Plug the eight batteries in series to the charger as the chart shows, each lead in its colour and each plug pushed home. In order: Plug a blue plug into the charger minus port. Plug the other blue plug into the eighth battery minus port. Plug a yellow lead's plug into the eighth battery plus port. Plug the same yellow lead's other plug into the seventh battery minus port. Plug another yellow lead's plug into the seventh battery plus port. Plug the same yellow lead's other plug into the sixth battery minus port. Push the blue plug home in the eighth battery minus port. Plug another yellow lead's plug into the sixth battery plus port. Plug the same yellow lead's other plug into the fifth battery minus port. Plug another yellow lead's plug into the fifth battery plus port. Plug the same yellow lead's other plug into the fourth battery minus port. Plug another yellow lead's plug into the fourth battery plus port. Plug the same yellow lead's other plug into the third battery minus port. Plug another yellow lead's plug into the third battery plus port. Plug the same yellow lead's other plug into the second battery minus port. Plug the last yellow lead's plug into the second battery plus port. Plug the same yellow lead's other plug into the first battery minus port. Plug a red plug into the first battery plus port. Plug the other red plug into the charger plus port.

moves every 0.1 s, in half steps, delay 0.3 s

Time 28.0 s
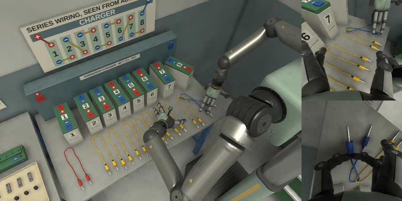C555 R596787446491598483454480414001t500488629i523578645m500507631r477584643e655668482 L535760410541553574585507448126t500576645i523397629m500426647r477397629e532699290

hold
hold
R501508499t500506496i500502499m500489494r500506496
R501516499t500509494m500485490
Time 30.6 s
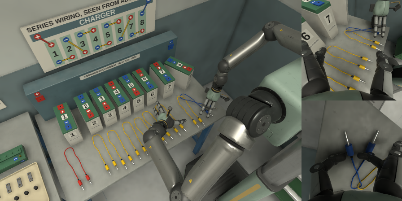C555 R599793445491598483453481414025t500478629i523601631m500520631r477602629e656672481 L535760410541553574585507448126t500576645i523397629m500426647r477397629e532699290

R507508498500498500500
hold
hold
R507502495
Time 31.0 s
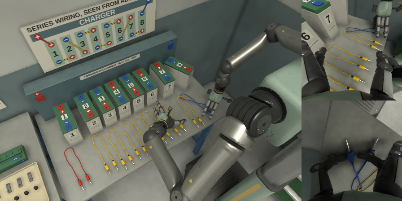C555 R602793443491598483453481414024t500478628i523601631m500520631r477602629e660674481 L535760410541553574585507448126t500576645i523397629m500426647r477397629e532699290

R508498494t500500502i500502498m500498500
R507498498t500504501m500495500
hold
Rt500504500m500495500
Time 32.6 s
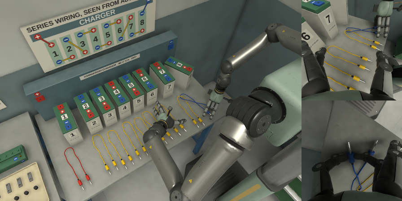C555 R603793443491598483454480413009t500484628i523593637m500511630r477596635e661674482 L535760410541553574585507448126t500576645i523397629m500426647r477397629e532699290

R503496500i500493504r500495503
R503478500i500494503r500494503
R501458499
R497446497i500496502r500495502
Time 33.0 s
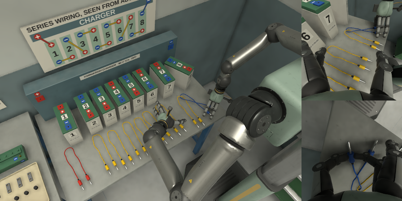C555 R603793443491598483454480413009t500484628i523586641m500511630r477589639e661674482 L535760410541553574585507448126t500576645i523397629m500426647r477397629e532699290

R493438496499502501500i500496502r500495502
R481432494497506503500r500495502
R470428491497510506500e493460507
R464426489497512506500
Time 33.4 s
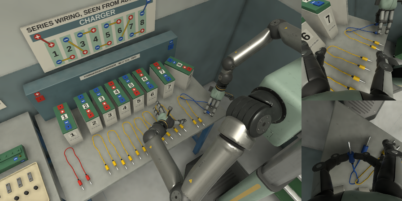C555 R602784442490598483454480413009t500484628i523580644m500511630r477582643e662670483 L535760410541553574585507448126t500576645i523397629m500426647r477397629e532699290

R460424487496512504500 L506500500500498500500t500498500m500502500
R458426486496512504500 L520504505500494500500t500495500m500505500
R457424488495512506500 L537508510500488500500t500492500m500508500
R460424487495510506500 L557514515499482501500t500490500m500510500
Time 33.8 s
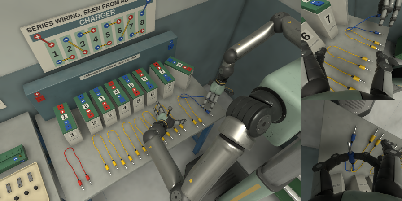C555 R595768441486597482448477418009t500484628i523578645m500511630r477579644e662662485 L535760410541553574585507448126t500576645i523397629m500426647r477397629e532699290

R461424489495512506500 L573520518499478501500t500490500m500511500
R460424487495512506500e484460499 L580522522500476500500t500491500m500511500
R460424487496512504500 L580522522500476500500t500493500m500511500
R460424487496512504500 L574520520500476500500t500494500m500511500
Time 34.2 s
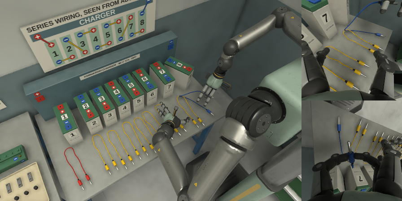C555 R585752438480596480442472423009t500484628i523578645m500511630r477579644e660655486 L544763413534553578590506457113t500566645i523397629m500436647r477397629e539703288

R463422487495512506500 L570518519501478501500t500494499m500511500
R468420490495510506500 L557514515501482501500t500493499m500511500
R473418491495510506500 L541510511500488500500t500492499m500511500
R477414492495512506500e506456500 L521506506500494500500t500492500m500512500
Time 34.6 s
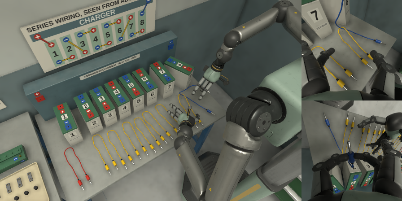C555 R576736436475594478436467430009t500484628i523578645m500511630r477579644e656647485 L560767418520553582596506473092t500558646i523397629m500449647r477397629e559712286

R483414492493512507500 Lt500491500m500512500
R488412495495512506500 Lt500491500m500512500
R494412497493512505500 Lt500491500m500511500
R500412497493512505500 Lt500491500m500505500
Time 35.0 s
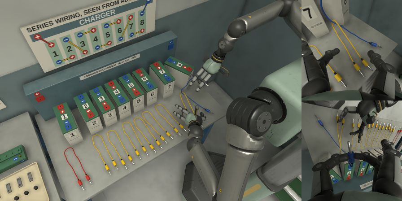C555 R570718434469592477432462437009t500484628i523578645m500511630r477579644e656639485 L567769420513553584598506481071t500550645i523397629m500462647r477397629e572715286

R503412497493510505500 Lt500491500m500505500
R504410498495510506500e524458498 Lt500490500m500502500
R504412498495510506500e525458496 L501498499t500488500
R507422490493510505500e518468495 Lt500498500m500505499
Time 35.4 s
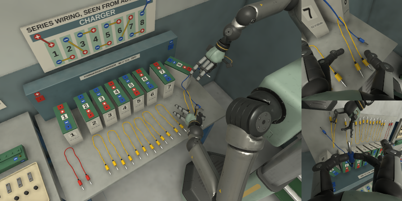C555 R568699434464590476429456445009t500484628i523578645m500511630r477579644e660631484 L567769420513553584598506481051t500541645i523397629m500473647r477397629e572715286

R512434478493510505500e517478497 Lt500492498i500502502m500515495r500502502
R517462464e510484498 Lt500498500i500500499m500500499r500500499
R522490452499502501500e501492499 Lt500495500m500496501
R523506448
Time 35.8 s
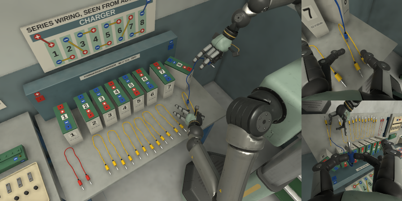C555 R569681432458587475426451453009t500484628i523578645m500511630r477579644e665623484 L567769420513553584598506481038t500532645i523398629m500476646r477398629e572715286

R523512448 Li500496496r500496496
R523514448 Li500496496r500496496
R524516454 Li500496496r500496496
R520524475
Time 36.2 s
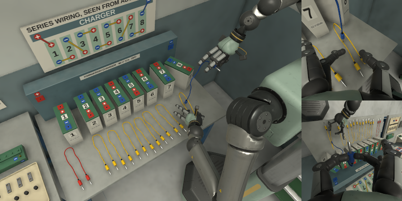C555 R574680423457587474426450455009t500484628i523578645m500511630r477579644e665621483 L567769420513553584598506481034t500528645i523401632m500476646r477401632e572715286

R515532495
R510534512
R508530518 Li500496496r500496496
R505516513
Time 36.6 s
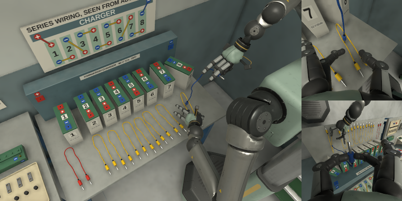C555 R578685415457587474426450455009t500484628i523578645m500511630r477579644e663623483 L567769420513553584598506481034t500527645i523401633m500475647r477401633e572715286

hold
Li500496496r500496496
hold
R501500499
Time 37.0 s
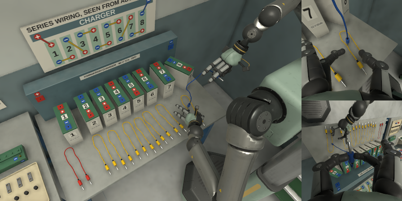C555 R579689418457587474426450455009t500484628i523578645m500511630r477579644e665627485 L567769420513553584598506481034t500527645i523402633m500475647r477402633e572715286

Li500496496r500496496
hold
hold
hold
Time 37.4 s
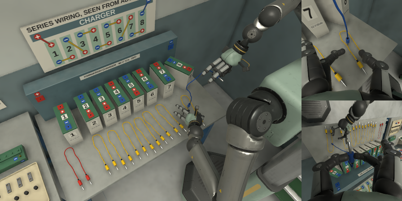C555 R578690418457587474426450455009t500484628i523578645m500511630r477579644e665627485 L567769420513553584598506481034t500527645i523402633m500475647r477402633e572715286

Li500496496r500496496
hold
hold
hold
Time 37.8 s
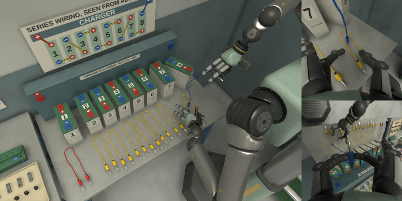C555 R578690418457587474426450455009t500484628i523578645m500511630r477579644e665627485 L567769420513553584598506481034t500527645i523402633m500475647r477402633e572715286

Li500496496r500496496
hold
hold
L496510519500498500500
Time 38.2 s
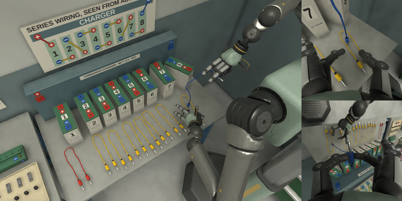C555 R578690418457587474426450455009t500484628i523578645m500511630r477579644e665627485 L567769420513553584598506481034t500527645i523402633m500475647r477402633e572715286

L490520540500496500500i500496496r500496496
L487528556501494499500
L488530560
L495528553500496500500
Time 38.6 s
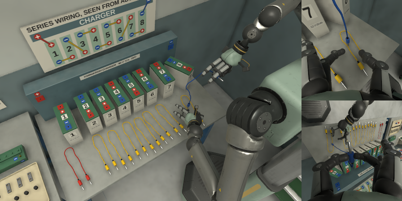C555 R579690418457587474426450455009t500484628i523578645m500511630r477579644e665627485 L566772424512553584598506482034t500527645i523403634m500475647r477403634e572718290

L500522538500498500500i500496497r500496497
L504512520
Rt500508496m500485491r500499501
Li500496496r500496496
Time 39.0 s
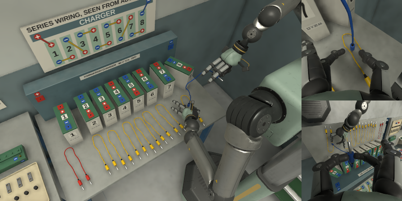C555 R578690418457587474426450455009t500484628i523578645m500511630r477579644e665627485 L564777435510553584599505485034t500527645i523403634m500475647r477403634e572723299

hold
Li500496497r500496497
hold
L502502504
L503510514506500500500i500499499r500499499
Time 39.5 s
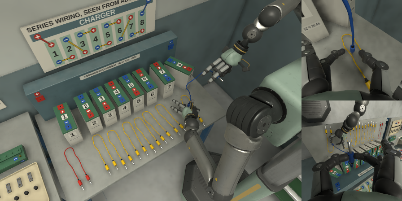C555 R579690418457587474426450455009t500484628i523578645m500511630r477578645e665627485 L564778436511553584599505484034t500527645i523401632m500475647r477401632e572725302

L505514521
L505514521503500500500
L503508517
hold
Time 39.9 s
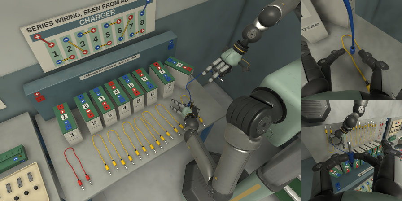C555 R579690418457587474426450455009t500484628i523578645m500511630r477578645e665627485 L564780438511551586599505484034t500527645i523397629m500475647r477397629e573725304

hold
R503498497 Lt500498500m500502500
Lt500495500m500505500
hold
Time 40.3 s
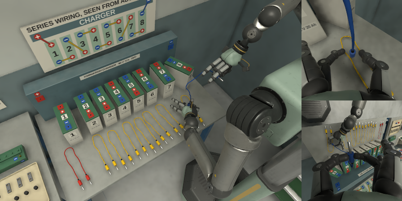C555 R579690418457587474426450455009t500484628i523578645m500511630r477578645e665627485 L565782441511550586599506484034t500527645i523398629m500475647r477398629e573727307

Lt500495500m500505500
Lt500495500m500505500
Lt500495500m500505500
Lt500495500m500505500
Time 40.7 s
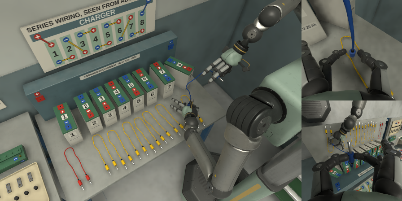C555 R579690418457587474426450455009t500484628i523578645m500511630r477578645e665627485 L565782441511550586599506484026t500523645i523398629m500479647r477398629e573727307

Lt500495500m500505500
Lt500495500m500505500
Lt500495500m500505500
Lt500496498m500508497
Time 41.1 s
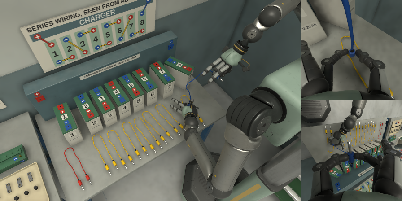C555 R579690418457587474426450455009t500484628i523578645m500511630r477578645e665627485 L565782441511550586599506484016t500518645i523398629m500485647r477398629e573727307

Lt500488494i500505504m500521489r500505504
Lt500480490i500506505m500532481r500506505
Lt500478489i500506505m500532481r500506505
Lt500480491i500506505m500528485r500506505
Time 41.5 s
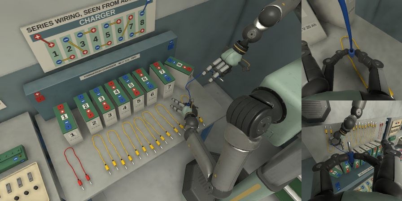C555 R579690418457587474426450455009t500484628i523578645m500511630r477578645e665627485 L565782441511550586599506484012t500516645i523398629m500487647r477398629e573727307

Lt500487495i500506505m500520491r500506505
Lt500491497i500507505m500515494r500507505
Li500507505r500507505
hold
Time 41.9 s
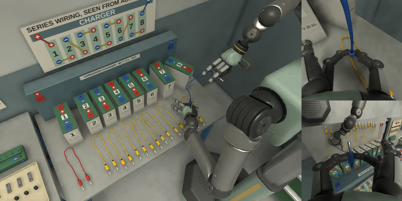C555 R579690418457587474426450455009t500484628i523578645m500511630r477578645e665627485 L565782441511550586599506484009t500515644i523405635m500488646r477405635e573727307

Lt500490496i500504503r500504503
Li500502501r500502501
Li500500499r500500499
hold
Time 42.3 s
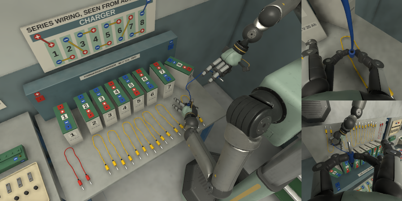C555 R579690418457587474426450455009t500484628i523578645m500511630r477578645e665627485 L565782441511550586599506484010t500516645i523412640m500488646r477412640e573727307

hold
R505508515503494508500 L501476499
R510516534505486518500 L500454500501502501500
R515524549508482527500 L500446506500506508500
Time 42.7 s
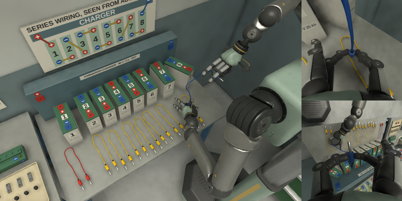C555 R579690418457587474426450455009t500484628i523578645m500511630r477578645e665627485 L565782441511550586599506484010t500516645i523416643m500488646r477416643e573727307

R516530559511480532500 L499448516499510518500
R518532563513478533500e611566504 L497452524500516527500
R517532562513478533500e612560494 L493454529500520533500
R514532562515480533500 L491456530501522534500
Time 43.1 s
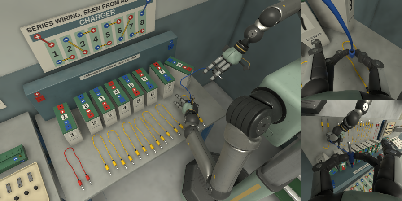C555 R580694426447581473439442445009t500484628i523578645m500511630r477578645e675634487 L564773442511550586598510482010t500516645i523417643m500488646r477417643e572726306

R512532560517482535500 L491456530501522534500
R514532559518484533500 L493458529498522534500
R515534560520484535500 L491456530498522534500
R514532562520484535500 L491458530500522533500
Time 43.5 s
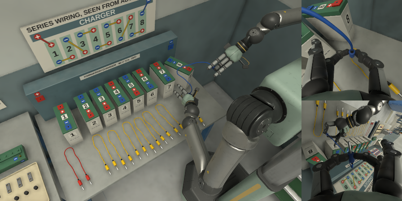C555 R583700440433569472464436432009t500484628i523578645m500511630r477578645e698647487 L563763449511553584589532468010t500516645i523417643m500488646r477417643e564727310

R514534562521486536500 L491458530500522533500
R512534558523488535500 L493456529500524533500
R512534555523490535500 L491456527500524533500
R509538549523490535500 L490458529500524533500
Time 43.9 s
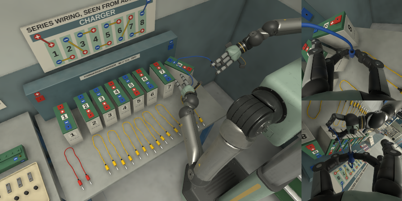C555 R585707454420553472488441420009t500484628i523578645m500511630r477578645e716657480 L561755455511556582572553454010t500516645i523417644m500488646r477417643e555727318

R509546541525492534500 L491458530500524533500
R507550531525494534500 L491460530500524533500
R505556524525496534500e491538495 L493462531500524533500
R503562514525498534500 L491466533500526530500
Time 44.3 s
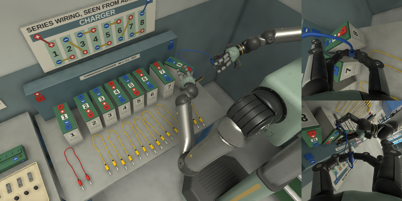C555 R587715466411536473509455411009t500484628i523578645m500511630r477578645e724663475 L559746462511559580547568443010t500516645i523417644m500488646r477417644e544725328

R500568506527498533500 L490472534500526530500
R501572499527500533500 L489476536501526531500t500488495m500516493
R500566497524502530500 L490480534500526530500t500490496m500515494
R501556496521502525500 L489484536500526530500
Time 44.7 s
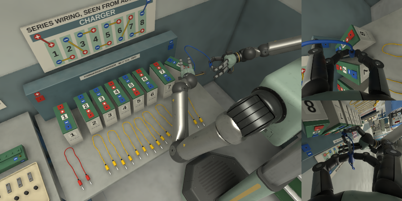C555 R588728471405518475520476405009t500484628i523578645m500511630r477578645e722672473 L557738470512562578518576437010t500516645i523417644m500488646r477417644e536722341

R501540496515502519500 L489488539500526530500
R500520497507502510500 L490494540500526530500
L489496541500526530500
R500498497 L489502541500526530500
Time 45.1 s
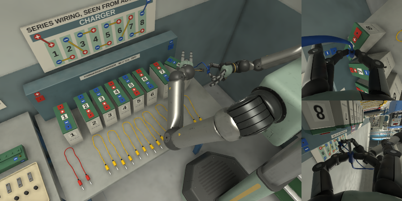C555 R588741471403502478522498403009t500484628i523578645m500511630r477578645e716685471 L555735478512564575488576437010t500515645i523417644m500488646r477417644e529717352

L488506543501528531500
L486508544500528530500
L488510546501526528500t500489495m500516493
L488510546501528528500t500490496m500515494
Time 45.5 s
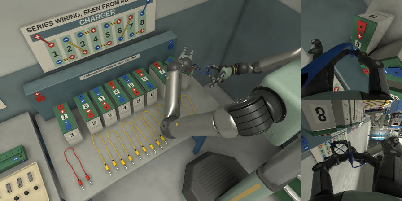C555 R588743471402500478522500402009t500484628i523578645m500511630r477578645e715689469 L552736488512568573458570442010t500515645i523417644m500488646r477417644e526711363

L486512544501528528500t500487495m500518492
L486510544501528528500t500485494m500522490
L489510541501526525500t500483492m500525487
L484504537501516517500t500482491m500528485
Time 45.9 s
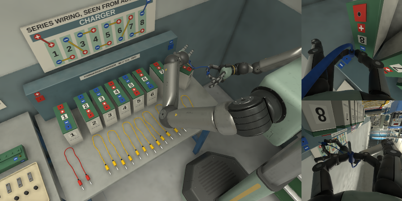C555 R588743471402500478522500402009t500484628i523578645m500511630r477578645e715689469 L549738498512570570433558454010t500515644i523417644m500488646r477417644e524705373

L484500532500506506500t500480490m500531483
L489498517t500485493m500523488
L497498503500500500500t500491497m500515494
Li500495497r500495497
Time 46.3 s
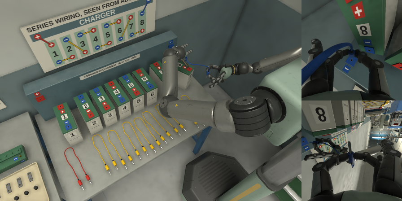C555 R588743471402500478522500402009t500484628i523578645m500511630r477578645e715688469 L546741508512572569418546466009t500514644i523417644m500488646r477417644e524699382

hold
hold
hold
R497498497 L498498496
